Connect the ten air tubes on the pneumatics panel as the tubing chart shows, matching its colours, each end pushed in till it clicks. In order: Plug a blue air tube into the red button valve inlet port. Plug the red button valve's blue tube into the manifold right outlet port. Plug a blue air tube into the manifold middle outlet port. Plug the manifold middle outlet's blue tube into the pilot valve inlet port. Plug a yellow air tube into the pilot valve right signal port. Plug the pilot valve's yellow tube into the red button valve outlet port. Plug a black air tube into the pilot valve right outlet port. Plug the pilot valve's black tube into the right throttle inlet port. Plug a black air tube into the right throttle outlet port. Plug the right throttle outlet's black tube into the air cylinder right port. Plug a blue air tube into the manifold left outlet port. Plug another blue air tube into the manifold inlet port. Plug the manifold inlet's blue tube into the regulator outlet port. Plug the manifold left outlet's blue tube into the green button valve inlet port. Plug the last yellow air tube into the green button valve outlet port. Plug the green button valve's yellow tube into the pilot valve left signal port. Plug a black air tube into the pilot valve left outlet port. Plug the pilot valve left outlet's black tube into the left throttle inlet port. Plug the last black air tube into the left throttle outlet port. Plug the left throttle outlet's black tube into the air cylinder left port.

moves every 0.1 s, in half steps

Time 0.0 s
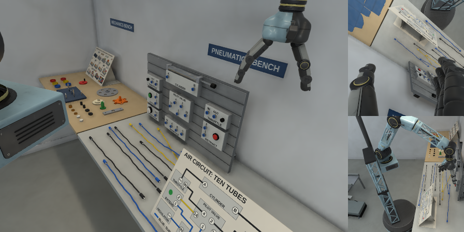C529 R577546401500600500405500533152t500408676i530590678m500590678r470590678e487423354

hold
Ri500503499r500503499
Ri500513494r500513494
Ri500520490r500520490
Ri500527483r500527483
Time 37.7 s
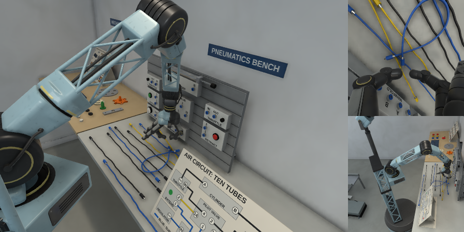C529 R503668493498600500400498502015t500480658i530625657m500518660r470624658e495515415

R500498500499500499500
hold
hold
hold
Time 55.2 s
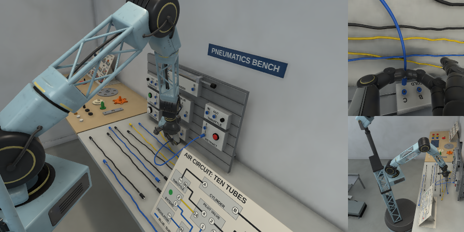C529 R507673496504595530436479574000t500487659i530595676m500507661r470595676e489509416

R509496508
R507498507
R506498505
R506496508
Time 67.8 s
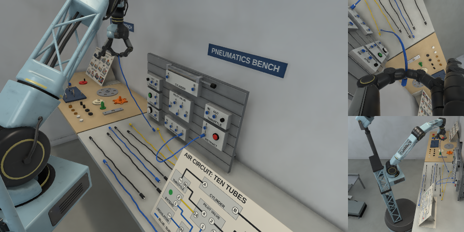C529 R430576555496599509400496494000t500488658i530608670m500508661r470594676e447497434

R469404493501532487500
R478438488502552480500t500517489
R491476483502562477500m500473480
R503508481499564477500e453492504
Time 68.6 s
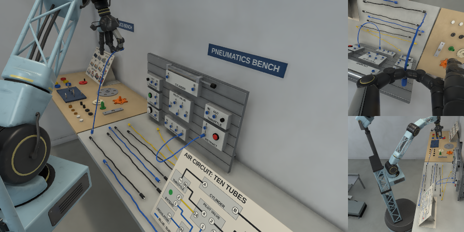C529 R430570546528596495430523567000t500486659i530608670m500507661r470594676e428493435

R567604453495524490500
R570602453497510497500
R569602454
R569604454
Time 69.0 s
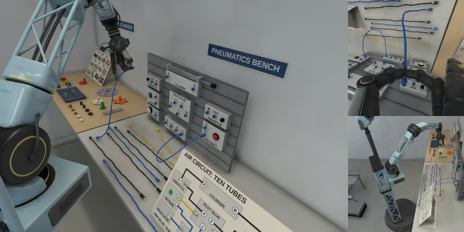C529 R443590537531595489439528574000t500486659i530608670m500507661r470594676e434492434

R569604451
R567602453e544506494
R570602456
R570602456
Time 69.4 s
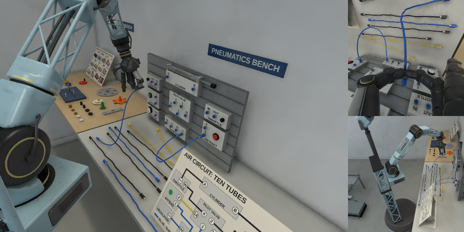C529 R458613527531595489439528574000t500486659i530608670m500507661r470594676e443494433

R567602453
R567604453
R569604454
R570602456
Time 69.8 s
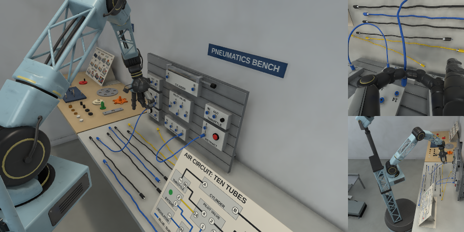C529 R475639516531595489439528574000t500486659i530608670m500507661r470594676e450500435

R567602456e545538513
R567602456
R572604463
R572600471
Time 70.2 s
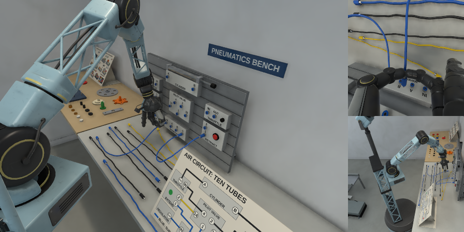C529 R490661507531595489439528574000t500486659i530608670m500507661r470594676e460510439

R556574486
R537542501
R519518506
R507508504
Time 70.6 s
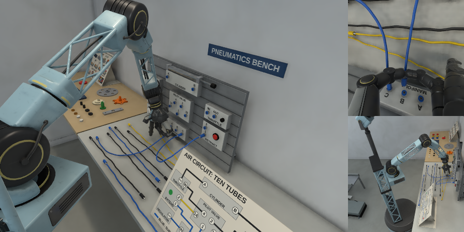C529 R499673506530595489439528574000t500486659i530608670m500507661r470594676e465518442

hold
hold
hold
hold
hold
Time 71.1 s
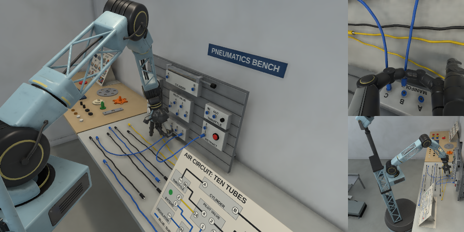C529 R500673506531595490439528574000t500486659i530608670m500507661r470594676e465518442

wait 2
R501498501
R503498506
R505496507
R505496507
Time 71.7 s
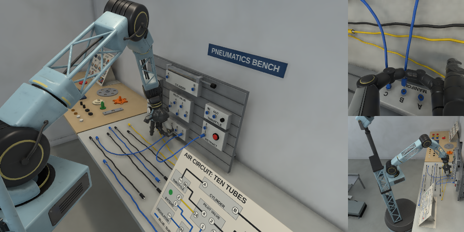C529 R500673507531595490439528574000t500486659i530608670m500507661r470594676e465518443

R505496507
R503498506
R505496507
R505496507
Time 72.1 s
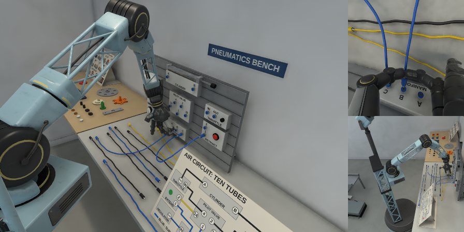C529 R501672509531595490439528574000t500486659i530608670m500507661r470594676e466519443

R506498505
R506502505
R509504505
R509506505
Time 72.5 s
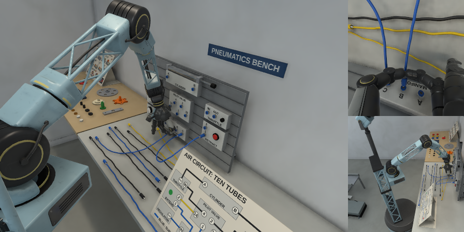C529 R503672510531595490439528574000t500486659i530608670m500507661r470594676e466520443

R509506505
R509504505
R509502505
R509502505
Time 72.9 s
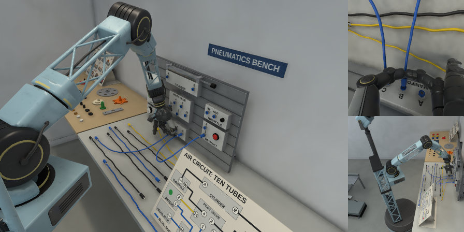C529 R504673511531595489439528574000t500486659i530608670m500507661r470594676e467522443

R510502507
R510500507
R499496499t500517488m500475482r500501500
Rt500515490i500501499m500478485r500502499
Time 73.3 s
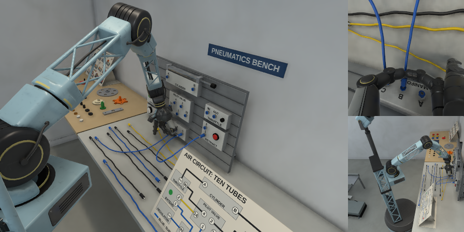C529 R505673511531595490439528574000t500486659i530608670m500507661r470595676e467522444

Rt500513491i500502498m500480487r500504498
Rt500514491i500503498r500505497
Ri500499500m500479486r500505498
Rt500515490m500478485
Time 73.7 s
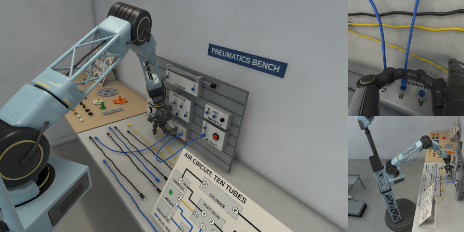C529 R505673511531595490439528574000t500486660i530610669m500507661r470600674e467522444

R504496501i500499501
R506490503t500516489i500496502m500477484r500499500
R507486507i500497502
R512488511t500517489i500499500m500476483r500498501
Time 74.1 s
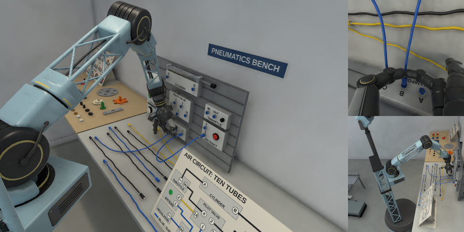C529 R505672512531595489439528574000t500486660i530605672m500507661r470600673e467521443

R516492512t500517488i500498501m500475482
R518492513t500518488i500497502r500498501
R516490512i500495502m500474481r500498501
R516492512t500518487r500498501
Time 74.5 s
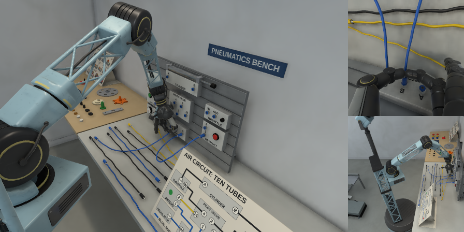C529 R506671513530595489439528574000t500486660i530601673m500507661r470598675e468522443

Rt500519487i500497501m500473480r500498501
R518496513i500495502r500497501
hold
R518496513i500496502
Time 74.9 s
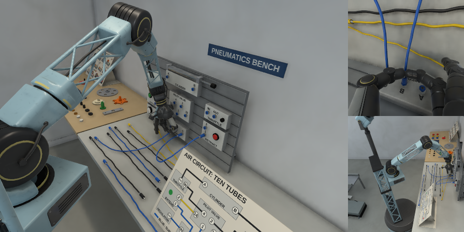C529 R506671513530595489439528574000t500486660i530596675m500507661r470595676e468522443

hold
hold
R509496505t500517488i500502499m500476482r500503499
R501496499t500508493i500514493m500489491r500513493
R499498499t500498497i500521488m500504497r500524486
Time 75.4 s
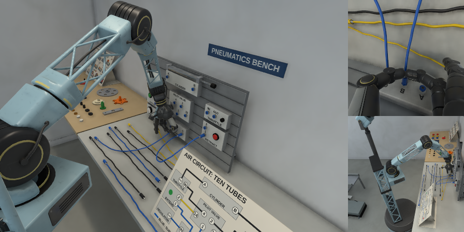C529 R506671512531595490439528574000t500486659i530604672m500508660r470603672e468521443

R499498499t500494498m500510499r500520487
Rt500493499i500515489m500510500r500515488
Ri500511491r500509493
R499500501t500498501m500503501
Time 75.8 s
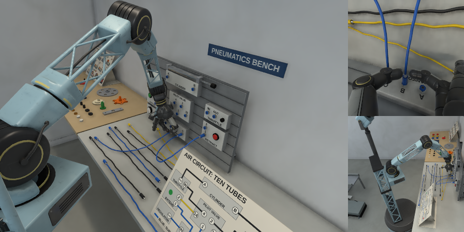C529 R506671512531595490439528574015t500480658i530622659m500518660r470624658e468521443

R500500500
R499496499m500499500
R483480498500496500500m500499500
R457464499500490503500
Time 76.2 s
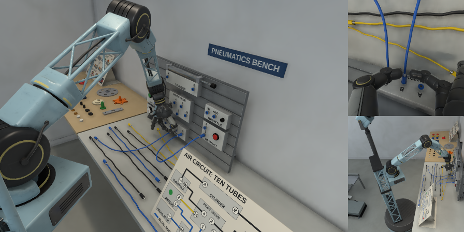C529 R503668512531595490437528573015t500480658i530624657m500518660r470625657e467519442

R419464497500478506500
R389476497500464508500
R375494497502454510500e474464487
R372508498501448511500
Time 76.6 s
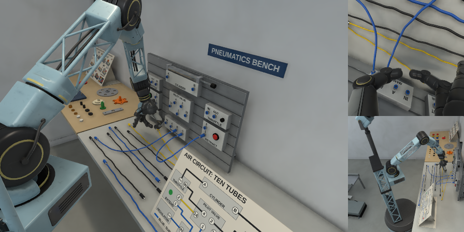C529 R479664512527596500418523552014t500480658i530624657m500518660r470625657e460510439

R374514496499446513500
R372510497498444514500
R371506499496442516500
R372502498496440516500
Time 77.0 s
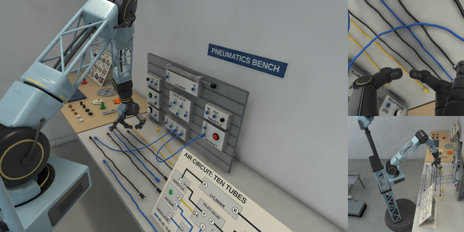C529 R451666512516599507402515511014t500480658i530624657m500518660r470625657e457507439

R374500499495438514500e517512502
R373498500492436515500
R373500500491436513500
R373502500489438512500
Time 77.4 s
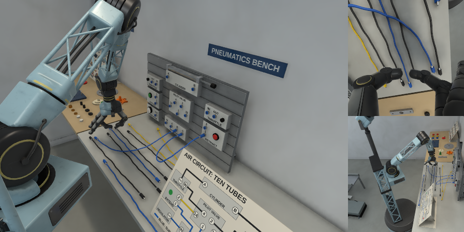C529 R423666512503600506407505463014t500480658i530624657m500518660r470625657e459510440

R371504502488440510500
R378504503488442508500
R409502501492456506500
R443502500496474504500
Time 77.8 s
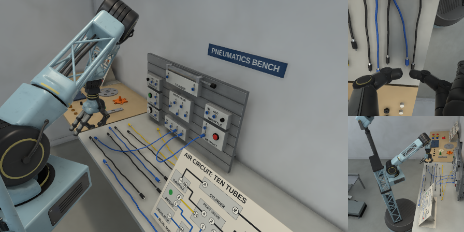C529 R400667512498600498428498431014t500480658i530624657m500518660r470625657e456519448

R476502500497488503500
R492500500
hold
hold
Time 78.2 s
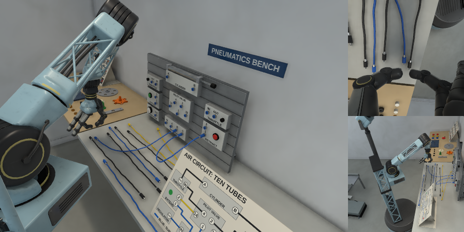C529 R398667512497600497430496429014t500480658i530624657m500518660r470625657e455521449

R500500500500500500500
hold
hold
hold
R504516496500496500500m500501500
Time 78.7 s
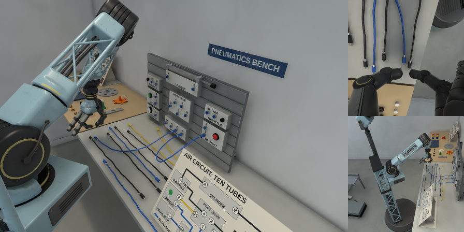C529 R397667512497600497430496429014t500480658i530624657m500518660r470625657e455521449

R510534492500492500500e512524508
R515550487500488500500
R519554485501484501500
R519554482501484501500
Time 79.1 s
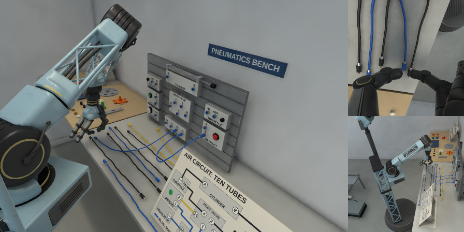C529 R400677510497600497437496423015t500480658i530624657m500518660r470625657e458527451

R519552485500486500500
R512546490501490499500
R507538495
R503524497500498500500
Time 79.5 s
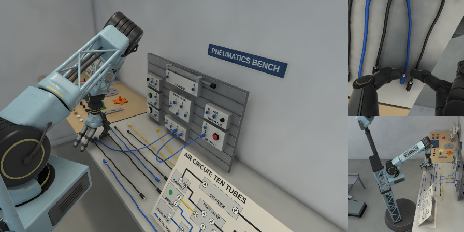C529 R403687507498600497443497418015t500480658i530624657m500518660r470625657e458532453

R501514499
hold
R500502500
hold
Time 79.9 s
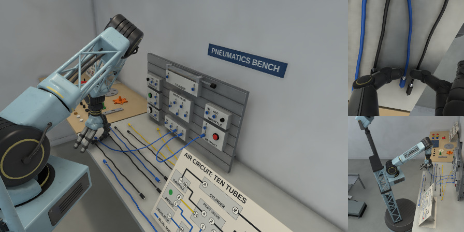C529 R403688507498600497443496418015t500480658i530624657m500518660r470625657e459534454

hold
R500500500
R500498500t500502500m500499501
Rt500505500m500496501
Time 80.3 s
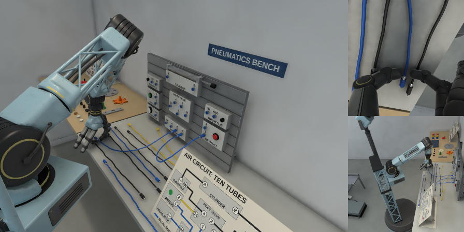C529 R403688507498600497443496418015t500480658i530624657m500518660r470625657e459534454

hold
Rt500505500m500495500
R500500500t500504500m500495500
Rt500504500m500495500
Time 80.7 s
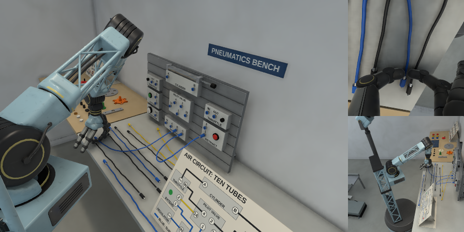C529 R403688507498600497443496418006t500485658i530624657m500514660r470625657e459534454

Rt500504500m500495500
Rt500504500m500495500
R500500500t500505499m500494499
R500492500t500505499m500499499
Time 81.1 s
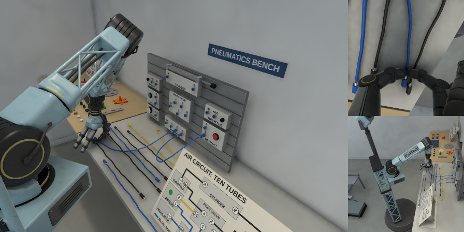C529 R403688507498600497443496418000t500488660i530624657m500511661r470625657e459533454

R500484500t500504497m500493496r500499501
R500472500t500510492i500494505m500483489r500496503
R500466500t500515488i500493506m500474482r500493506
R501476501t500517487i500492506m500472480r500493506
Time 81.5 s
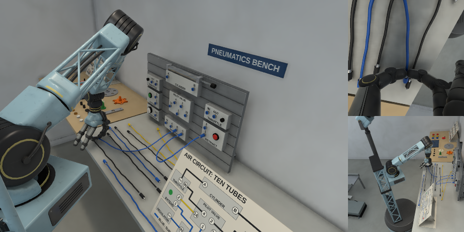C529 R403683507498600497443497418000t500489659i530620661m500511661r470621660e459530452

Ri500492506r500492506e508500497
Ri500492506r500492506
Ri500492505r500492506
Ri500492505r500492505
